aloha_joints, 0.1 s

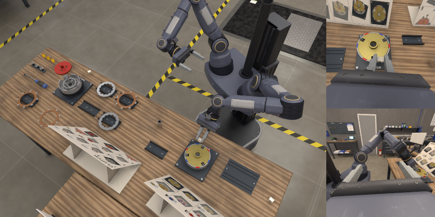R joints 24 19 25 109 53 88 54, 344 -59 283, -31 95 -7, 94 32 9, 110. L joints 48 40 72 116 75 -67 88, 534 252 117, 65 23 -73, 33 -94 0, 20. Torso joints 524. Base. Camera 946 697 1329, -24 -49 -84, -84 53 -7
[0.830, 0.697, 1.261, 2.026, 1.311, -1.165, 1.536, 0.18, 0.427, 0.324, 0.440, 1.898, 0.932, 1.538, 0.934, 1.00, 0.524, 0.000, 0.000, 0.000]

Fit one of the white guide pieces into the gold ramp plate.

[0.859, 0.704, 1.231, 2.007, 1.286, -1.173, 1.572, 0.12, 0.427, 0.323, 0.440, 1.897, 0.932, 1.538, 0.935, 1.00, 0.524, 0.000, 0.000, 0.000]
